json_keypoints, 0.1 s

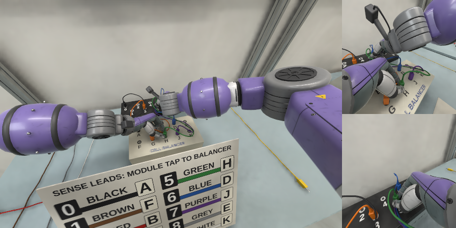R 602 66 117, 33 56 -76, 86 -51 0, 0, tips 19 36 124, 16 58 125, 7 44 65, -10 42 59. L 414 31 122, -17 -62 -77, -96 27 0, 0, tips 16 -38 123, 16 -60 125, 7 -45 63, -10 -43 55. Base. Head 0 46. Camera 147 0 510, 70 0 -72, 0 -100 0
{"right": {"points": [562.6, -0.6, 208.6, 593.2, 71.4, 116.9, 610.7, 61.0, 117.0], "thumb": [19.4, 35.9, 123.7], "index": [16.4, 58.4, 124.9], "middle": [6.5, 44.2, 65.2], "ring": [-9.9, 41.6, 58.6]}, "left": {"points": [434.9, 104.8, 213.8, 404.7, 33.3, 121.7, 424.0, 28.0, 121.8], "thumb": [16.2, -38.1, 123.3], "index": [15.6, -59.8, 124.9], "middle": [6.8, -45.0, 63.0], "ring": [-9.8, -43.2, 55.4]}, "base": [0.0, 0.0, 0.000], "head": [0.001, 0.799]}

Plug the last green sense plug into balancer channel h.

{"right": {"points": [563.2, 0.2, 206.0, 589.6, 74.2, 114.1, 614.4, 59.6, 114.1], "thumb": [14.4, 28.9, 124.7], "index": [14.4, 64.4, 125.9], "middle": [6.5, 43.2, 73.2], "ring": [-9.9, 40.6, 64.6]}, "left": {"points": [436.3, 105.9, 212.9, 406.0, 34.6, 120.8, 425.3, 29.3, 120.7], "thumb": [18.2, -62.7, 111.9], "index": [20.7, -34.3, 113.6], "middle": [6.8, -45.1, 63.3], "ring": [-9.9, -43.2, 55.3]}, "base": [-0.1, -0.2, 0.000]}
